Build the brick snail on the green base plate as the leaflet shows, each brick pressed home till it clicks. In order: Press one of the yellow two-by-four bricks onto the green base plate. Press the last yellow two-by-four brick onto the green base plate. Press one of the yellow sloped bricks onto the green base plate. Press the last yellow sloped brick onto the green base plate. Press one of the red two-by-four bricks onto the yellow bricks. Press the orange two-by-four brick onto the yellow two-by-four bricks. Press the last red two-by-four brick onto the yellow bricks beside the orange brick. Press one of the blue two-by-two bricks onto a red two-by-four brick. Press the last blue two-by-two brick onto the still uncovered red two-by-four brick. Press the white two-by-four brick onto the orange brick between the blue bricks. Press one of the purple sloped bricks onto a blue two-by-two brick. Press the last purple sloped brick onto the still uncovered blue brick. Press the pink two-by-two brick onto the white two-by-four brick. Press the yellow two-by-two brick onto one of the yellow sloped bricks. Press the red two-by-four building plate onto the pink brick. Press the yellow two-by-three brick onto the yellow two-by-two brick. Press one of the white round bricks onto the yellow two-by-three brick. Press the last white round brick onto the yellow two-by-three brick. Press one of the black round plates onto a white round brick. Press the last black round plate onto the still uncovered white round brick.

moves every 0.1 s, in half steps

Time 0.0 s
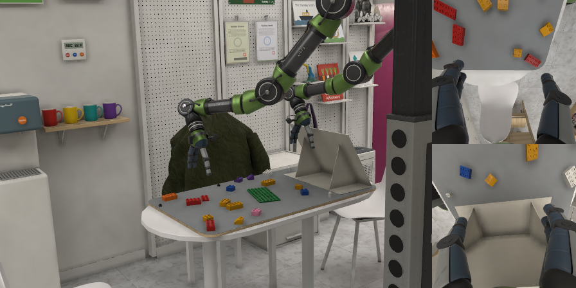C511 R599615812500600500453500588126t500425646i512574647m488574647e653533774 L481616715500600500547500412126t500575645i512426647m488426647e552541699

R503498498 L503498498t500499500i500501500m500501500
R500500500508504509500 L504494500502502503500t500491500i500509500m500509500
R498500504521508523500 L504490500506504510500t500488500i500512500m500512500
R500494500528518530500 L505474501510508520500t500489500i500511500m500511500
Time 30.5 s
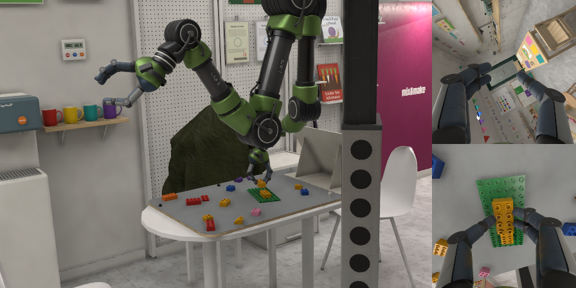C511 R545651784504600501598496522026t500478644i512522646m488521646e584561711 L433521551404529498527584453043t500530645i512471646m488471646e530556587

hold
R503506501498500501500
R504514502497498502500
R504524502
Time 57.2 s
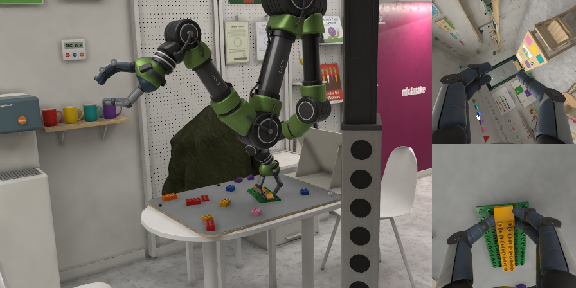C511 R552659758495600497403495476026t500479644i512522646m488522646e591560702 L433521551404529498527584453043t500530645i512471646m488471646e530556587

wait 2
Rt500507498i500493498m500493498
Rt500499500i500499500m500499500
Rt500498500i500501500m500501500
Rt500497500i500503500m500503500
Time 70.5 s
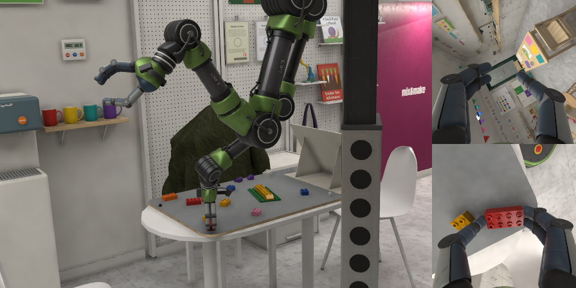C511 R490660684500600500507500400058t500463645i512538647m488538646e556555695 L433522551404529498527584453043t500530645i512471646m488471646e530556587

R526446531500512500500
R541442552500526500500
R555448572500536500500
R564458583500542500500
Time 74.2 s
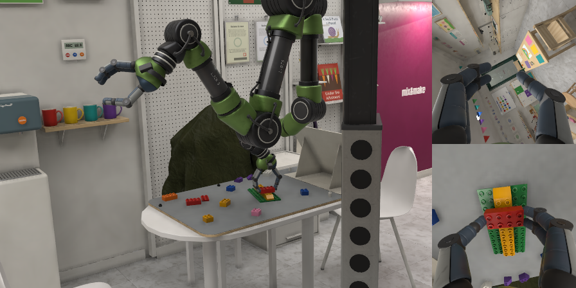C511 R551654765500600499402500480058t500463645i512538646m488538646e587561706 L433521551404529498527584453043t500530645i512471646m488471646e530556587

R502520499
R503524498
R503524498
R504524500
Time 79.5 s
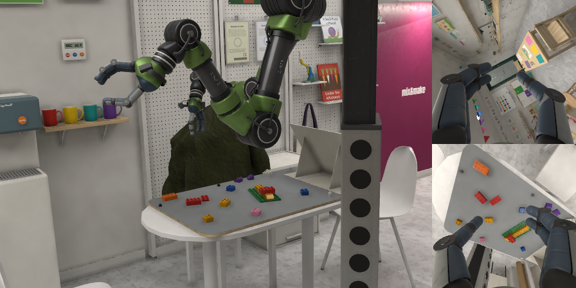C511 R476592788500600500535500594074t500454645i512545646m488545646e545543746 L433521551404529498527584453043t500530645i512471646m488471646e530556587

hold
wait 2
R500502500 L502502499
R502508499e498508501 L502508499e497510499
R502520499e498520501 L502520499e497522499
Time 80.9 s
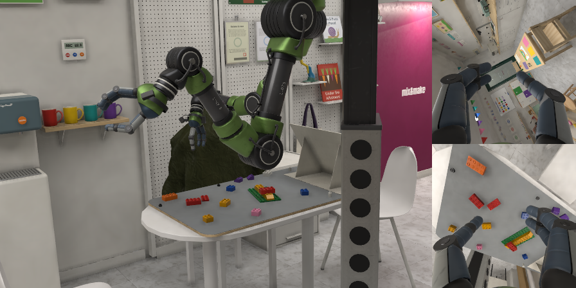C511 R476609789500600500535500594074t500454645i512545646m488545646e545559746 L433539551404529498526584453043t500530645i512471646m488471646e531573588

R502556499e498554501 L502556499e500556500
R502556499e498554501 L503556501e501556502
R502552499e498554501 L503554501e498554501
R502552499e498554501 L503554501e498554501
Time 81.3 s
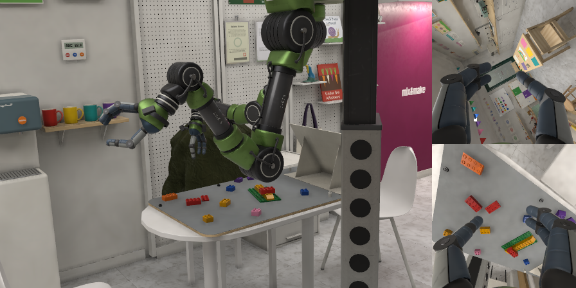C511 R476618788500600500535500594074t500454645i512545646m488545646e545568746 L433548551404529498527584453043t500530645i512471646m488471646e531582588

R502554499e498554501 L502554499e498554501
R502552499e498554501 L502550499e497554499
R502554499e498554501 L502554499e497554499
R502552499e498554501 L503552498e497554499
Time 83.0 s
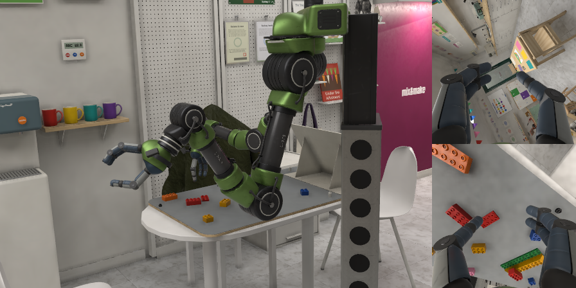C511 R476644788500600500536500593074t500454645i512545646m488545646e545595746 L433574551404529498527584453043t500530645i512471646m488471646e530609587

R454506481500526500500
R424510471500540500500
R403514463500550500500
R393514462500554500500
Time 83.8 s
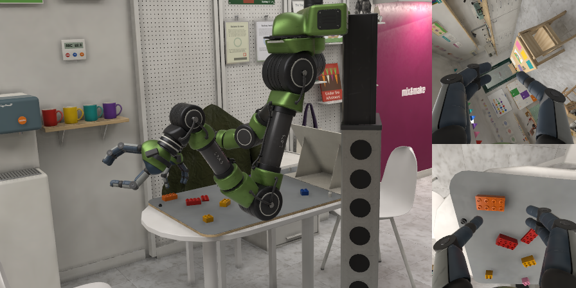C511 R448649779501600500576499565074t500454645i512545646m488545646e533589742 L433574551404529498527584453043t500530645i512471646m488471646e530609587

R455524483501528502500
R479514492
hold
hold
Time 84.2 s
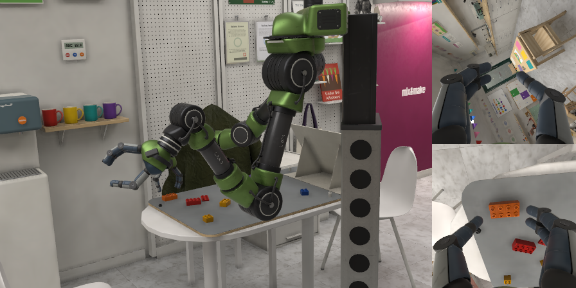C511 R442652777501600500583499556074t500454645i512545646m488545646e530588742 L433574551404529498527584453043t500530645i512471646m488471646e530609587

hold
hold
R503526501499502503500
R504550500
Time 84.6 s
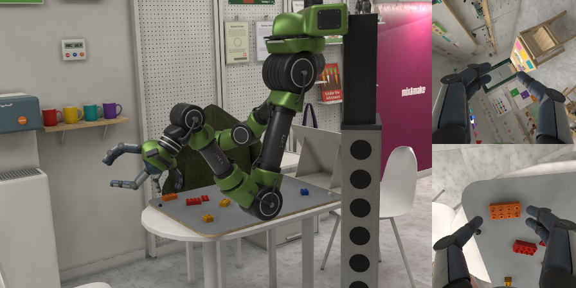C511 R442654777500600500583500555074t500454645i512545646m488545646e530588741 L433574551404529498527584453043t500530645i512471646m488471646e530609587

R505554501
R503540501
R503522501
hold
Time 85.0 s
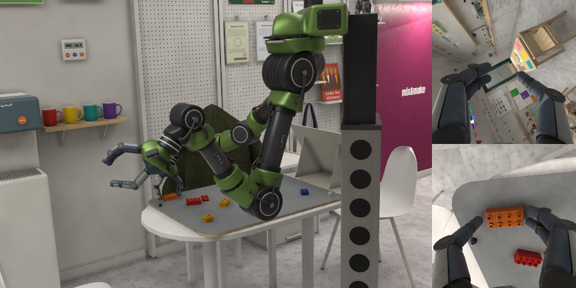C511 R442661777500600500584500555074t500454645i512545646m488545646e529587742 L433574551404529498527584453043t500530645i512471646m488471646e530609587

hold
hold
Rt500505500i500496500m500495500
Rt500512500i500488500m500487500
Ri500488500
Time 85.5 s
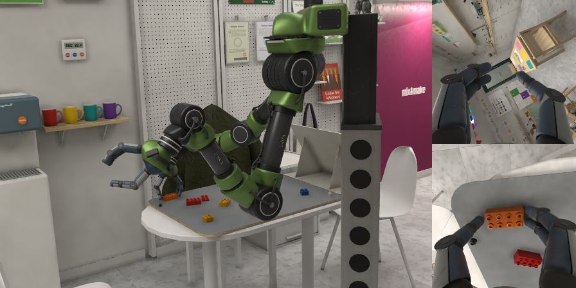C511 R442661777500600500584500555066t500459645i512542646m488541646e529587742 L433574551404529498527584453043t500530645i512471646m488471646e530609587

Rt500503500i500498500m500498500
Rt500507500i500497500m500496500
Rt500513498i500493499m500492499
R503494498t500515498i500490499m500489499
R512476497500502500500t500515497i500488498m500487498
R525454494500504500500i500487498m500486498
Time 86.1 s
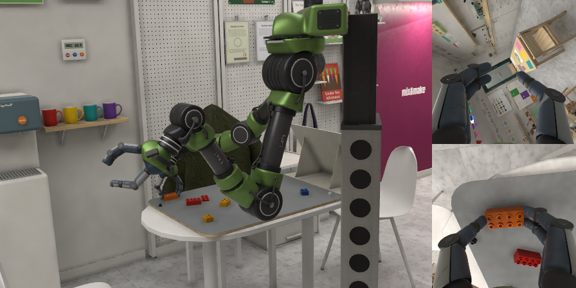C511 R443660776500600500584500555059t500463645i512539647m488539646e530588742 L433574551404529498527584453043t500530645i512471646m488471646e530609587

R549438489500514500500
R573432482500524500500
R595438475500532500500
R606444471500536500500
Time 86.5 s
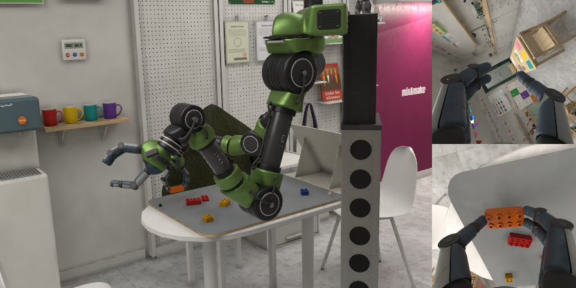C511 R452650774499600500589501545058t500463645i512539646m488538646e541598736 L433574551404529498527584453043t500530645i512471646m488471646e530609587

R612452469499538498500
R615460470499538498500
R617464469499538498500
R617466469499538498500
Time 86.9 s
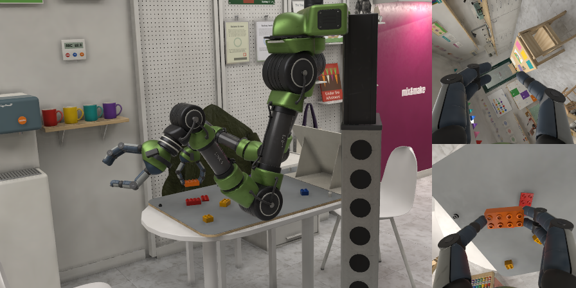C511 R470643769499600500597501526058t500463645i512539646m488538646e558607727 L433574551404529498527584453043t500530645i512471646m488471646e530609587

R619466468499538498500
R617468469499536498500
R605470472499534498500
R587476478499528498500
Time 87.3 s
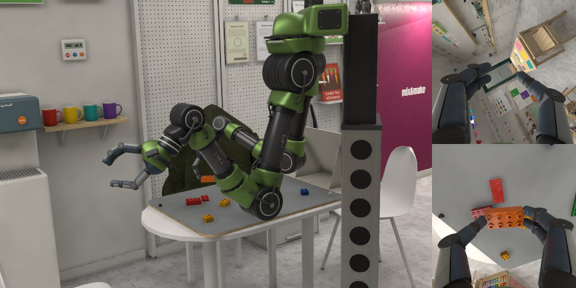C511 R489638764499600500600501505058t500463645i512539646m488538646e572612717 L433574551404529498527584453043t500530645i512471646m488471646e530609587

R557484486499520498500
R531492493
hold
hold
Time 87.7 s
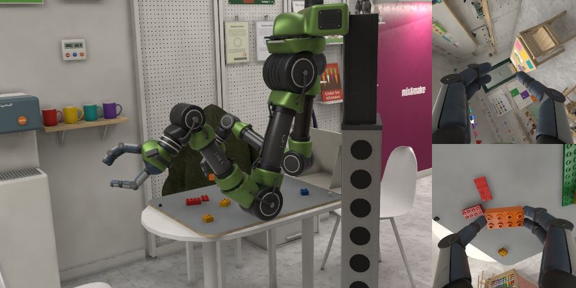C511 R496636763500600500600500497058t500463645i512539646m488538646e577613714 L433574551404529498527584453043t500530645i512471646m488471646e530609587

hold
hold
B497498502
B490492508
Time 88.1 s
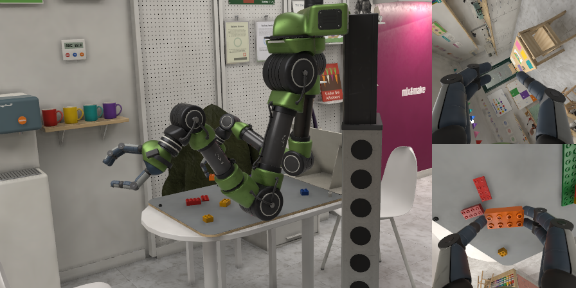C511 R496636762500600500600499497058t500463645i512539646m488538646e577613714 L434574550404530498527584453043t500530645i512471646m488471646e530609587

B480484516
B470476524
B462469530
B456464535
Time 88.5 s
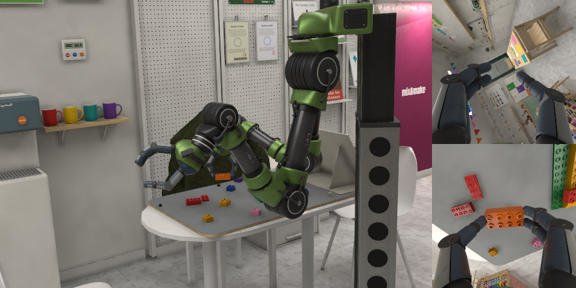C511 R505636762500600500600500505058t500463645i512539646m488538646e588613719 L459574546405529490530584455043t500530645i512471646m488471646e549609590

B453462538
B453461539
B455462538
B458466534
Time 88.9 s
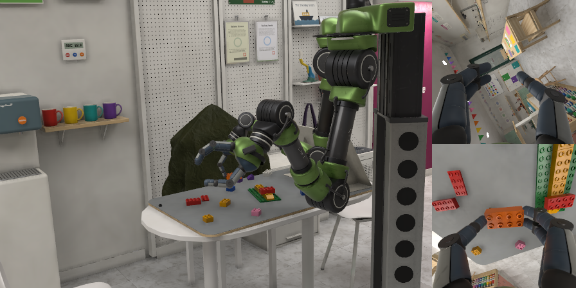C511 R516636763500600500599500516058t500463645i512539646m488538646e603613730 L496574543407529479535584459043t500530645i512471646m488471646e580609597

B464472529
B473478522
B483486514
B493495506
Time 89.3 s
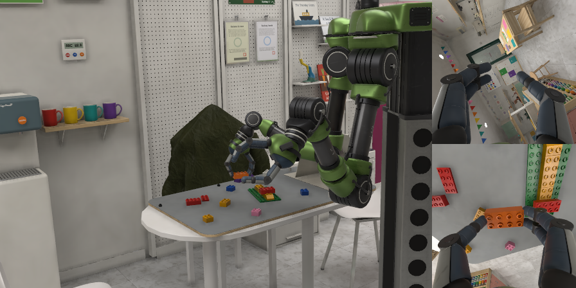C511 R522636764500600499598500522058t500463645i512539646m488538646e612613737 L515573543408529474537584461043t500530645i512471646m488471646e598609602

hold
hold
hold
hold
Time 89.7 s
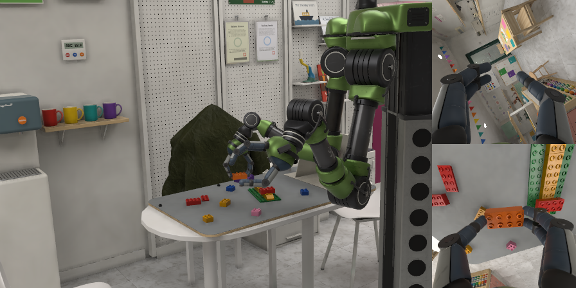C511 R521636763501600500598499522058t500463645i512539646m488538646e612613737 L514574542408530474538584461043t500530645i512471646m488471646e598609602

hold
R504498502
hold
hold
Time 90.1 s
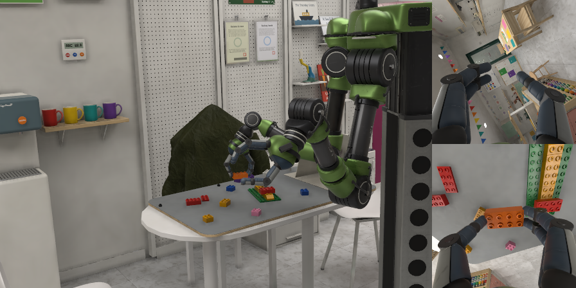C511 R521636763500600500598500522058t500463645i512539646m488538646e612613737 L514574543408529474538584461043t500530645i512471646m488471646e598609602

hold
hold
hold
R524506509
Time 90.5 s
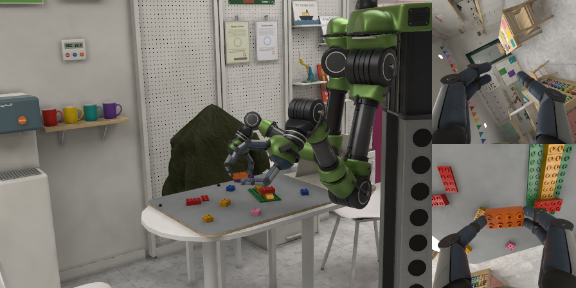C511 R522636763500600500598500522058t500463645i512539646m488538646e612613737 L514574542408529474538584461043t500530645i512471646m488471646e598609602

R548512518
R578520528
R596524535
R605530539
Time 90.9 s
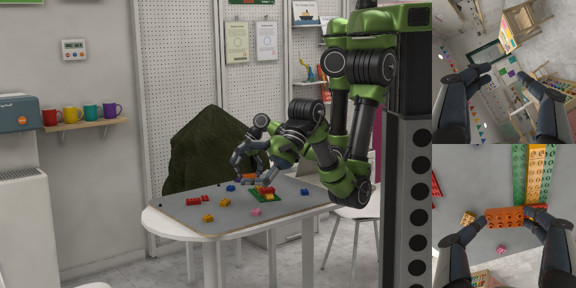C511 R534639768500600500598500522058t500463645i512539646m488538646e620613733 L514574542408529474538584461043t500530645i512471646m488471646e598609602

R605534539
R591540534
R571542525
R544532515
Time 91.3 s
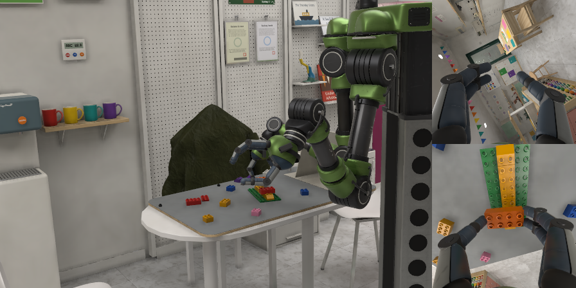C511 R548645773500600499598500522058t500463645i512539646m488538646e630613726 L514574542408529474538584461043t500530645i512471646m488471646e598609602

R523518507502500499500
hold
hold
hold
R499506503
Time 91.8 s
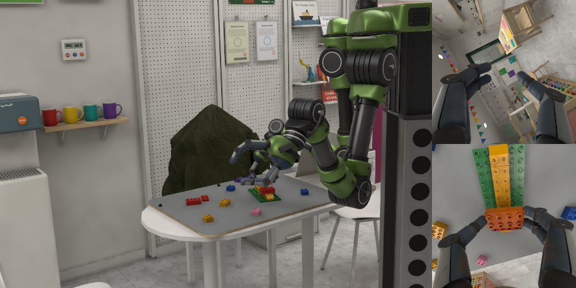C511 R549647773500600500598500522058t500463645i512539646m488538646e631612725 L514574542408529474538584461043t500530645i512471646m488471646e598609602

R499514505502500499500
R499522505
R502528503
R503526501
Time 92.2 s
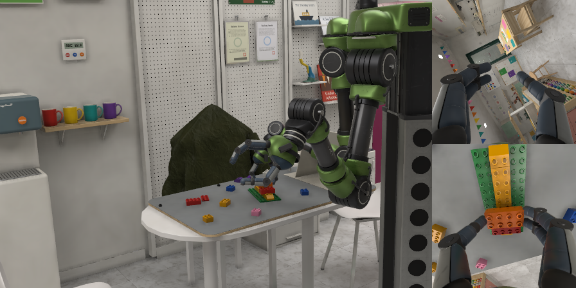C511 R549650774501600501598499522058t500463645i512539646m488538646e631612725 L514574542408529474538584461043t500530645i512471646m488471646e598609602

R503522498
R503516498
R502514499
R502512499
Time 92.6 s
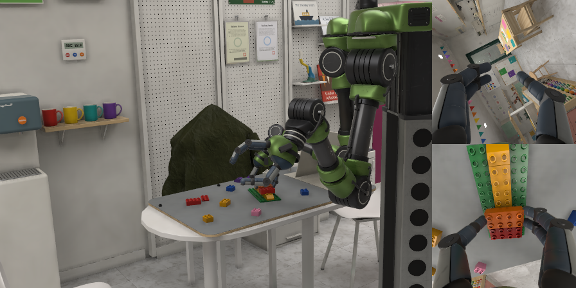C511 R549653774501600501598499522058t500463645i512539646m488538646e632612724 L514574542408529474538584461043t500530645i512471646m488471646e598609602

R503514501
R503516501
R503520501
R504524500
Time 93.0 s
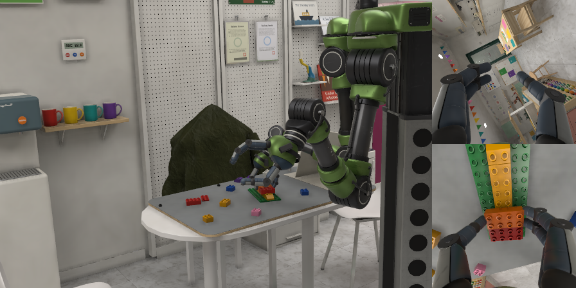C511 R549655774501600501598499522058t500463645i512538646m488538646e632612724 L514574542408529474538584461043t500530645i512471646m488471646e598609602

R504524500
R504524500
R504520500i500488499m500488499
R503508501
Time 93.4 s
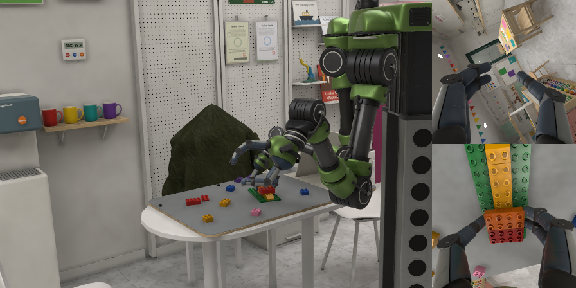C511 R549656774500600501598499522058t500463644i512538646m488538646e633612724 L515574542408529474538584461043t500530645i512471646m488471646e598609602

R501494502
R501494502
R501494502
hold
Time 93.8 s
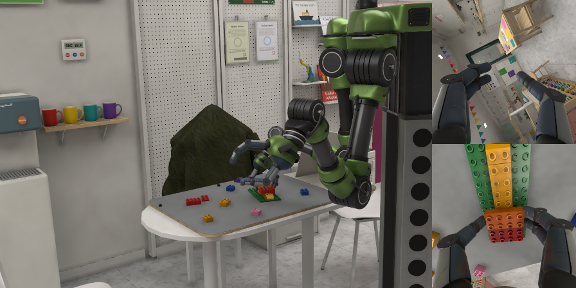C511 R549655774501600501598499522058t500463644i512539646m488539646e632612724 L514574543408529474538584461043t500530645i512471646m488471646e598609602

R503496501
hold
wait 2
Rt500507499i500494499m500494499
R501498502t500501500i500499500m500499500
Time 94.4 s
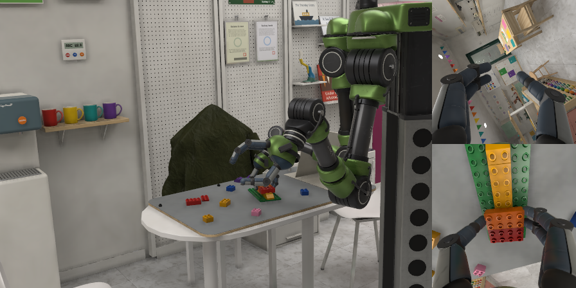C511 R549655774501600501598499522059t500463644i512539646m488539646e632612724 L514574542408529474538584461043t500530645i512471646m488471646e598609602

Rt500499500i500502500m500502500
Rt500497500i500503500m500503500
Rt500496500i500504500m500504500
Rt500493500i500505500m500505500
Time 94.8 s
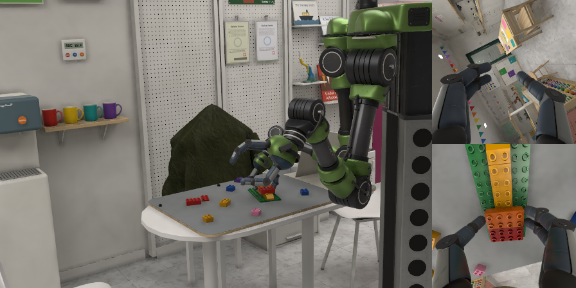C511 R549655774501600501598499522066t500459644i512542646m488542646e632612724 L514574542408529474538584461043t500530645i512471646m488471646e598609602

Ri500503500m500503500
Rt500496501
Rt500499501
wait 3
R495472499
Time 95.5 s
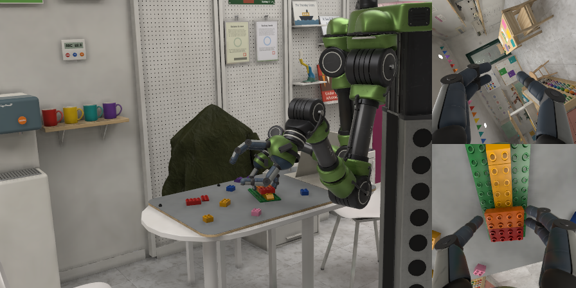C511 R549655774501600501598499522073t500455645i512544647m488544646e632612724 L514574542408529474538584461043t500530645i512471646m488471646e598609602

R482444497
R454420490
R425416485
R398428478498500501500
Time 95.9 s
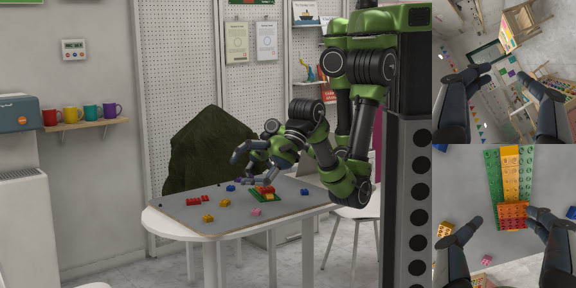C511 R543644772501600501598499522073t500455645i512544647m488544646e627613729 L514574542408529474538584461043t500530645i512471646m488471646e598609602

R380444475
R371462473498502501500
R366474471
R365484470
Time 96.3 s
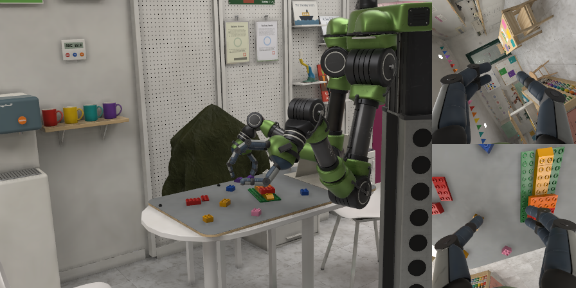C511 R522637768501600501598499521073t500455645i512544647m488544646e612613737 L514574543408529474538584461043t500530645i512471646m488471646e598609602

R362492469
R362498469
R363504471499502503500
R365512470
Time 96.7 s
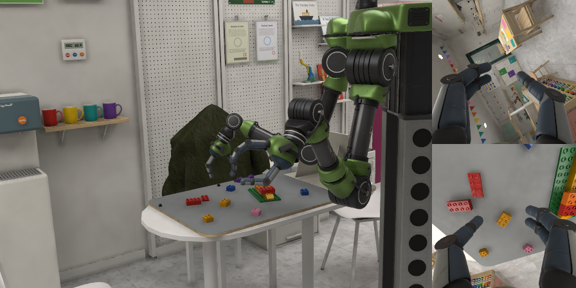C511 R499637763501600500598499521073t500455645i512544646m488544646e594609742 L514574542408529474538584461043t500530645i512471646m488471646e598609602

R366520471
R371536473
R382552475
R411568481499500503500
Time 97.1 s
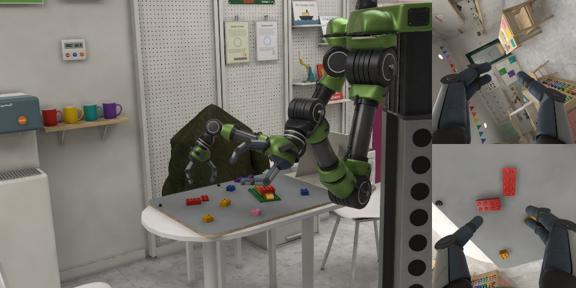C511 R478642758501600500598499520073t500455645i512544646m488544646e577602743 L514574542408529474538584461043t500530645i512471646m488471646e598609602

R441574487
R471556494
hold
R498512501
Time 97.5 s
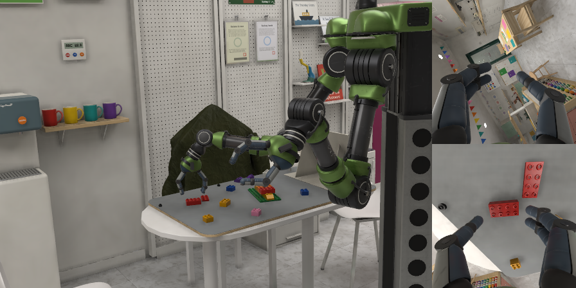C511 R470651757501600500598499520073t500455645i512544646m488544646e572598743 L514574542408529474538584461043t500530645i512471646m488471646e599609602

hold
hold
hold
R504512502501502502500t500503500i500498500m500498500
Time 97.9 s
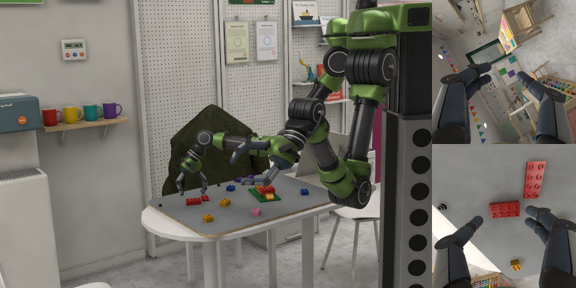C511 R470652757500600500598500520073t500455645i512544646m488544646e572598743 L514574542408529474538584461043t500530645i512471646m488471646e599609602

R504522502t500506500i500495500m500495500
R505528501t500502500i500498500m500498500
R503526501
R502524499t500498500i500501500
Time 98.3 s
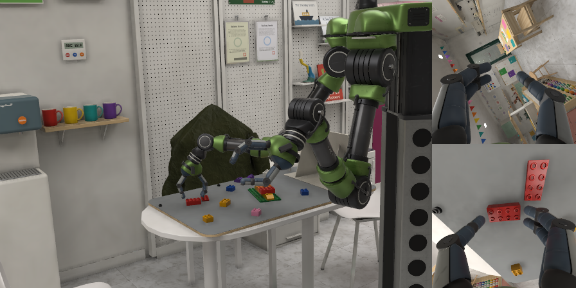C511 R470656757500600500598500519067t500458646i512542646m488542646e572599743 L514574542408529474538584461043t500530645i512471646m488471646e599609602

R500522500
R501522502
R501520502
R503516501
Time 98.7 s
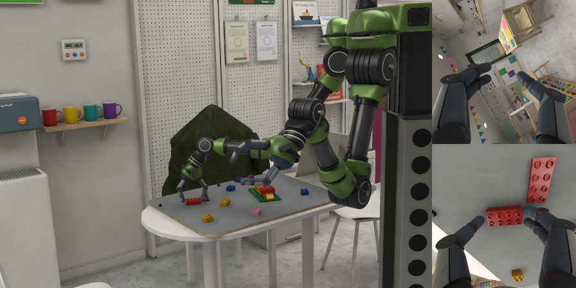C511 R470660757500600500598500519068t500457646i512542646m488542646e572599743 L514574542408529474538584461043t500530645i512471646m488471646e598609602

hold
hold
hold
hold
Rt500508500i500495500m500495500
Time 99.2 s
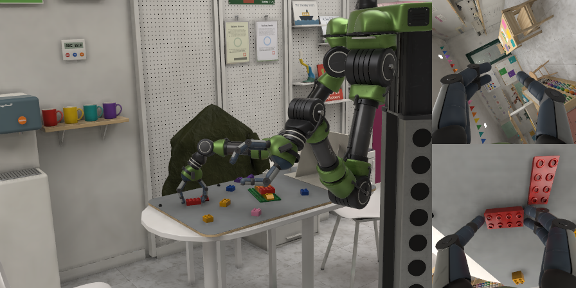C511 R470661757500600500598500519068t500457646i512542646m488542646e572599743 L514574542408529474538584461043t500530645i512471646m488471646e598609602

Rt500510500
Rt500505500i500495500m500495500
Rt500501500i500499500m500499500
Rt500505499i500495500m500495500
Rt500512498i500491499m500491499
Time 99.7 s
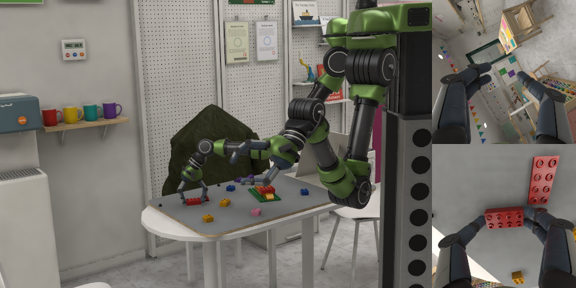C511 R470661757500600500598500519061t500461646i512539647m488539646e572599743 L514574542408529474538584461043t500530645i512471646m488471646e599609602

Rt500516497i500488499m500488499
hold
R505484501t500515497i500487498m500487498
R512460504
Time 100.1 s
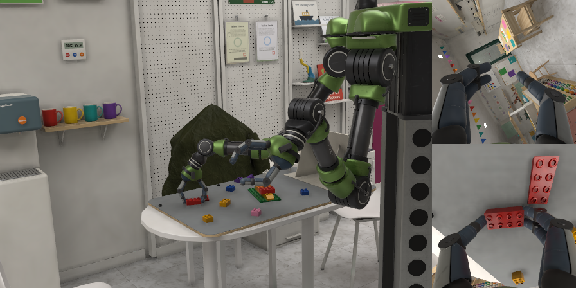C511 R470661757500600500598500519058t500463645i512539647m488539647e572599743 L514574542408529474538584461043t500530645i512471646m488471646e599609602

R531436512
R558424519
R587428527499500498500
R607440534
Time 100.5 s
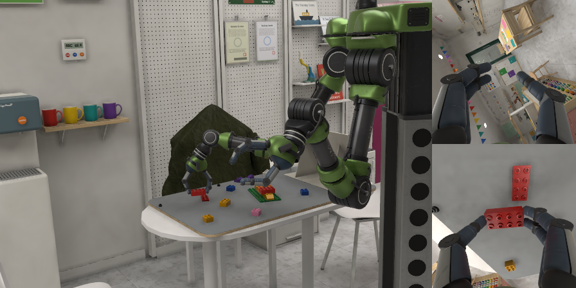C511 R477650759499600500598501519058t500463645i512539647m488539646e579603743 L514574542408529474538584461043t500530645i512471646m488471646e599609602

R617456539499498498500
R624470539
R627482540
R628490542
